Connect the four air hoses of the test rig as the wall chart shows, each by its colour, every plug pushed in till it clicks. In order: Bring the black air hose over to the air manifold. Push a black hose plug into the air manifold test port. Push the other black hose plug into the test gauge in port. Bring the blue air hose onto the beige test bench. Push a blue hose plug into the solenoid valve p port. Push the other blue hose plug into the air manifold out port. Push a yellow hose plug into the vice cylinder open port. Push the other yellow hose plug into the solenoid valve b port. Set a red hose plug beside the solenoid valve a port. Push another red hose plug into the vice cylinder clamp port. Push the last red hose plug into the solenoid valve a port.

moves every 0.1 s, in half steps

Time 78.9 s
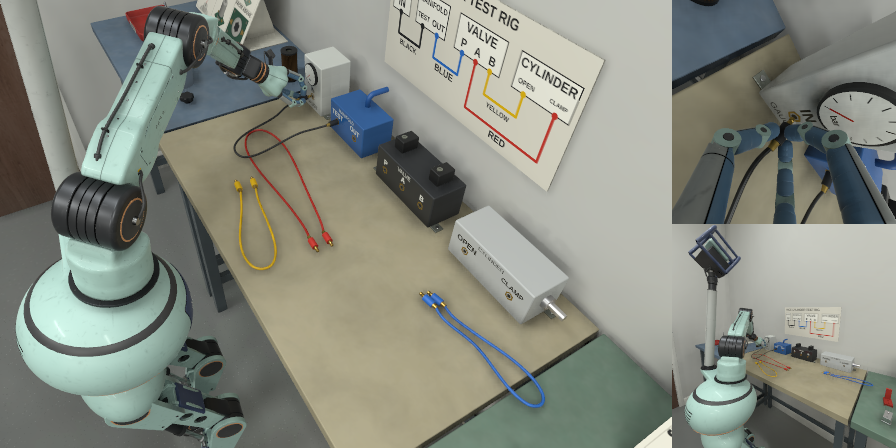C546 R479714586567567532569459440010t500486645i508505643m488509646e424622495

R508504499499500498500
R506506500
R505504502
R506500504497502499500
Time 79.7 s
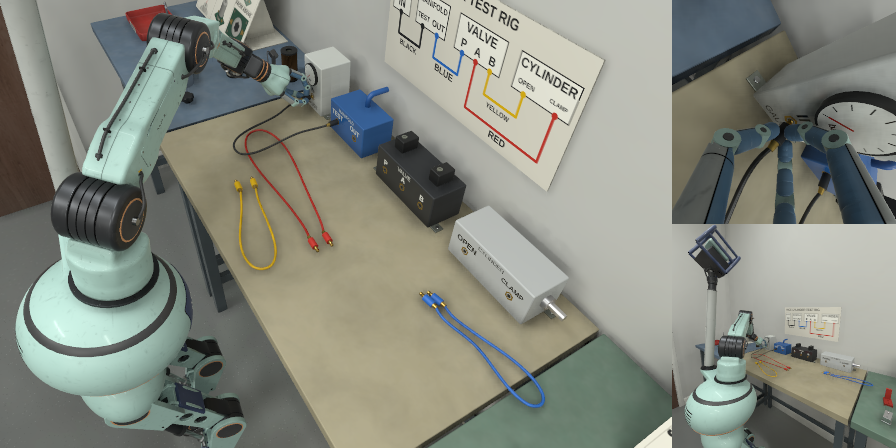C546 R481715587570566528566455439010t500485645i508504643m487509646e424627497

R508498506t500505498i499500500m504493497
Rt500506497i498500499m508493495
Rt500507496i498499499m510493494
Rt500508496i498499499m512492493
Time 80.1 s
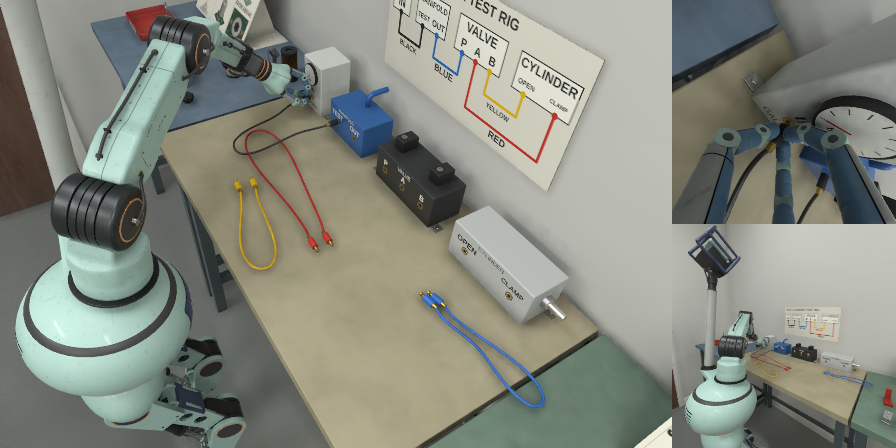C546 R482715587570566527565454439009t500486645i507504642m486508646e424628498

Rt500509496i496497498m513491493
hold
Rt500506497i498499499m509493495
Rt500502499i499500500m503498499
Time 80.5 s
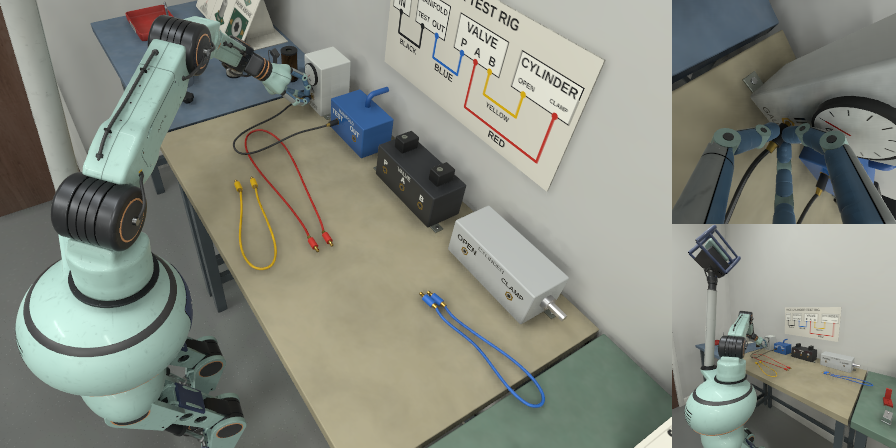C546 R482715587571566527565454439008t500486645i505503642m486508646e424628498

Rt500499500i501501500m499501500
Rt500498500i503502500m498501500
hold
hold
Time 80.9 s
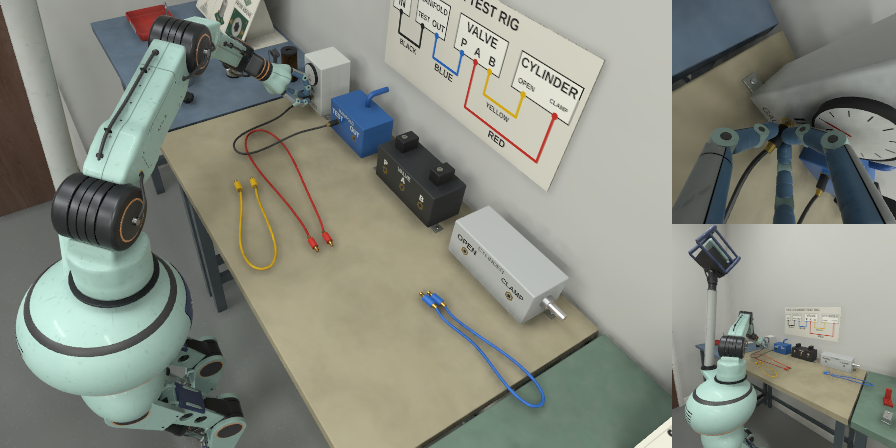C546 R482715587571566527565454439011t500484645i505503640m484510646e424628498

hold
R500502500502500499500
R497502497507498495500i505502503
R492504490514494485500m500499499
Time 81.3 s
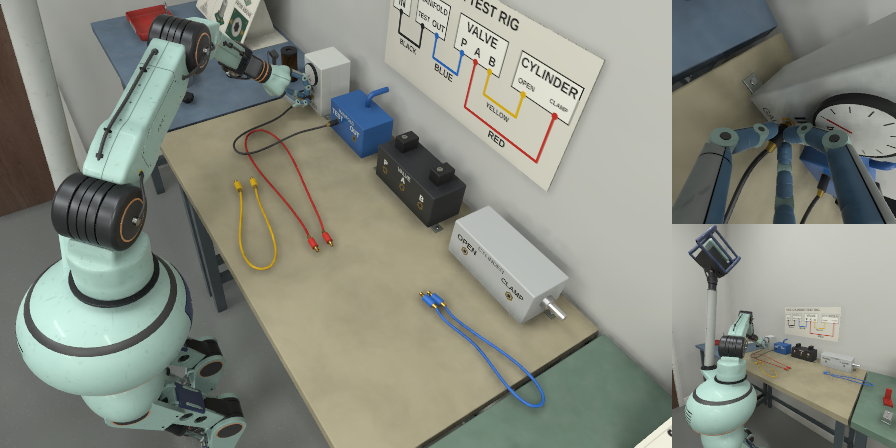C546 R482715587572562530564455438013t500484645i508504642m484510646e424627497

R487508486520490478500
R482514485523488475500i500501500
R482518485524488477500i499500499
R489514491516492486500t500501499
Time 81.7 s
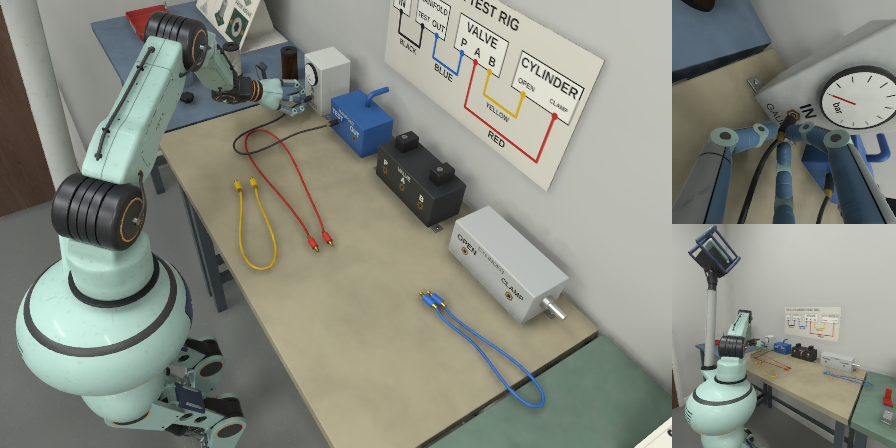C546 R478717584578544545563455437014t500483645i509506643m484509645e423625497

Rt500499500i503501501m500500501
Ri503501501
Rt500500502i507504504m502499501
Rt500501500i501501501m503498498
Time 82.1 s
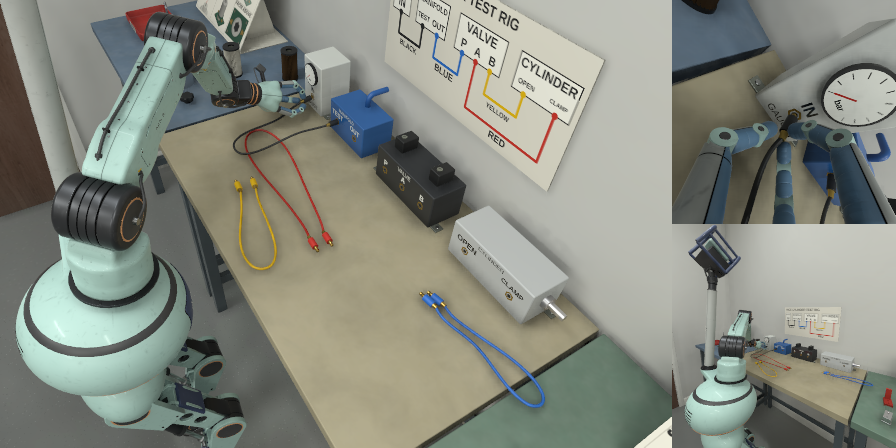C546 R478717584578542546562455436017t500483645i512507644m484509646e423626497

Rt500504499i496498499m506496497
Rt500505498i492495497m507496496
Rt500500502i502501502m499501502
Rt500501500i498499499m503499499
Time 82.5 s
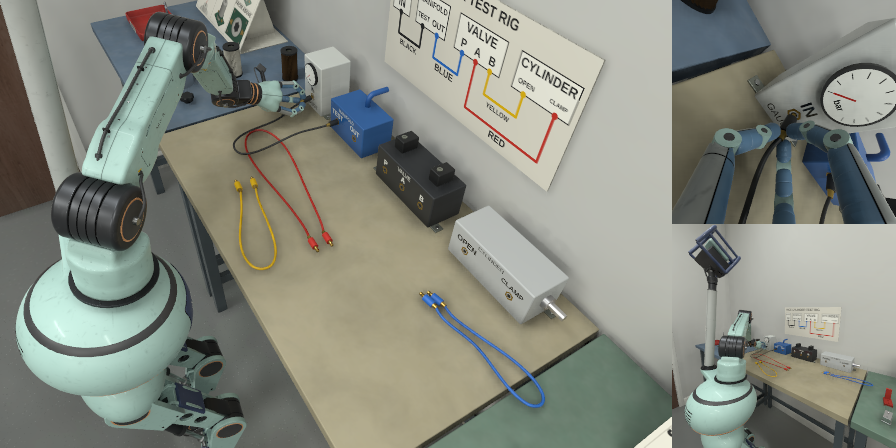C546 R478717584578542546562455436011t500486646i511506645m488507645e423626497

Rt500506497i492495495m509495495
R503500501t500511493i485492490m515491490
R503498503t500511494i485492491m515491491
R506498504
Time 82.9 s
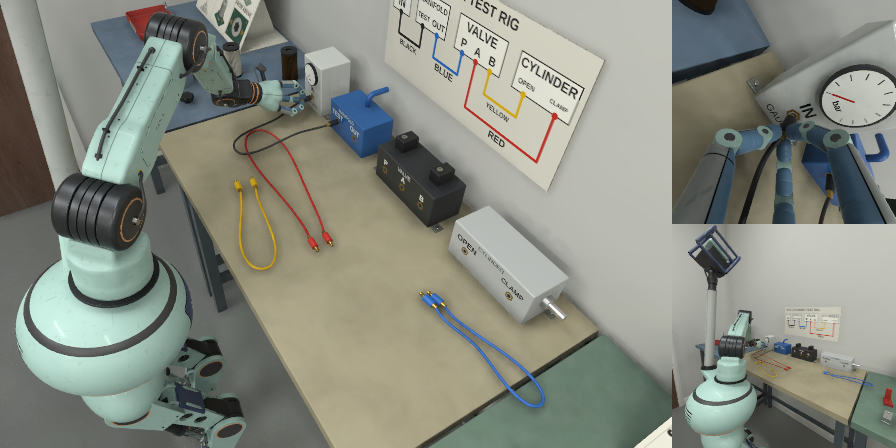C546 R478717584578542546562455436006t500488644i510505644m490506644e423626497

R508498504
R508498506
R511498507
R515500506
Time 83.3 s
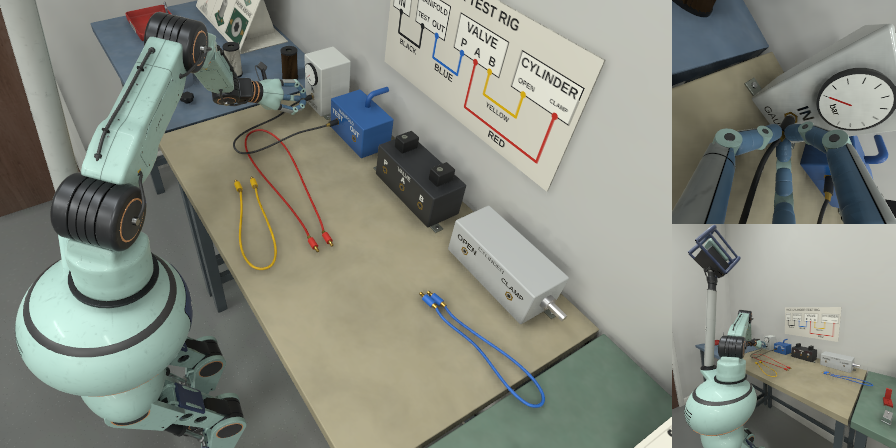C546 R479716585578542546562455436006t500488644i509505643m490505644e423626497

R517500507
R518500511
R520502510
R518504511
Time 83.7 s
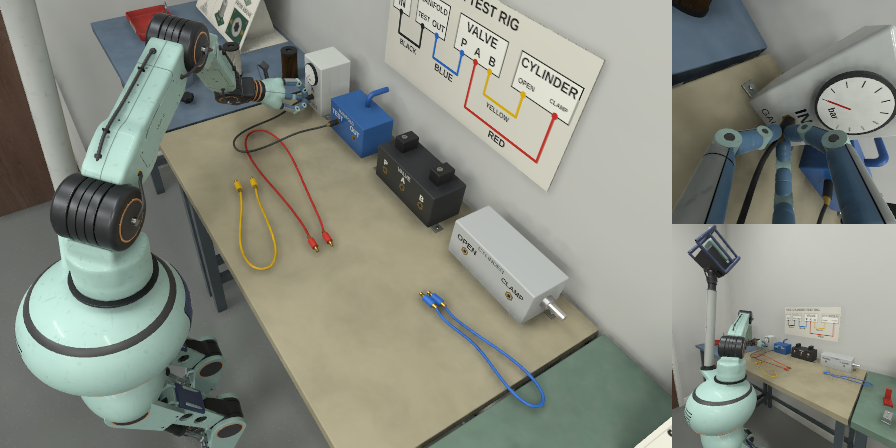C546 R481716586578542546562455436005t500488644i508504643m490505644e424626497

R518504511
hold
R516504509
R510504505
R504506501
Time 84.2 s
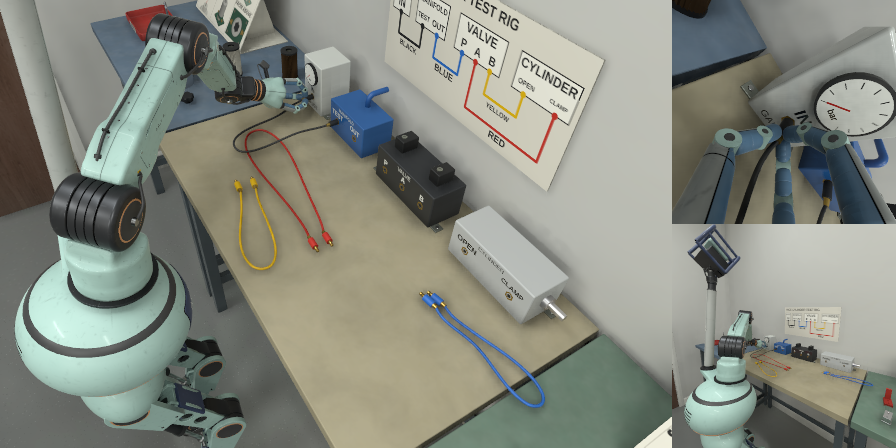C546 R481716586578542546562455436005t500488644i507504642m489505644e424627497

R501506497
R496504495
hold
hold
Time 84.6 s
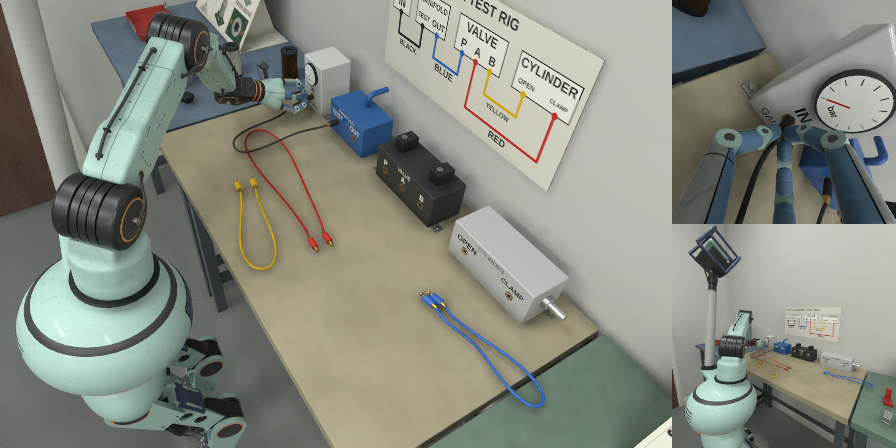C546 R480716585578542546562455436004t500488644i507504642m491506644e424626497

R497504499i489494494
Rt500506497i494497497m509495495
Rt500499500i503502501m499500499
Rt500493502i509506504m492503503
Rt500492502i511506504m491504503
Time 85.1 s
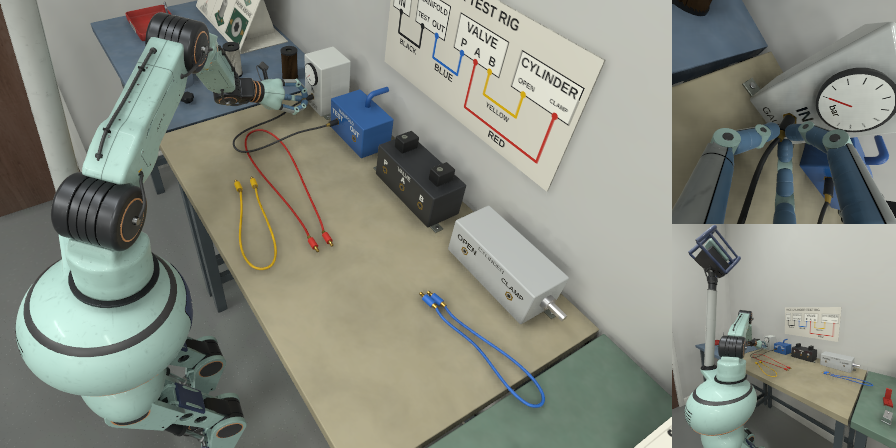C546 R480716585578542546562455436013t500484645i511507645m488508645e423626497

Rt500493502i511506504m491503503
Rt500497501i504503501m496502501
Ri501501500m499500500
R497498499t500501500
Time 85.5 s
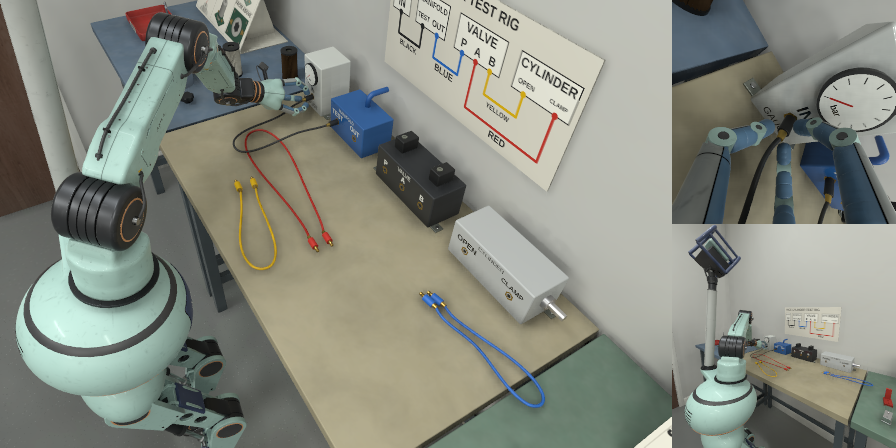C546 R480716585578542546562455436025t500479647i518510647m482510647e423626497

R495496498
R495494498
R492484494
R486474490t500497500i502501500m498501500
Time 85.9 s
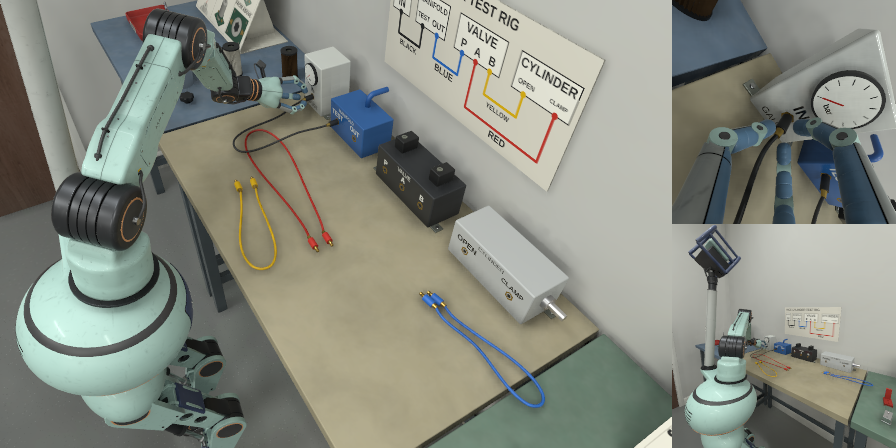C546 R478714584578542546562455436024t500480647i518510647m482510647e423624496

R478464486
R476460479
R495470455m499501500
R521482431498502501500
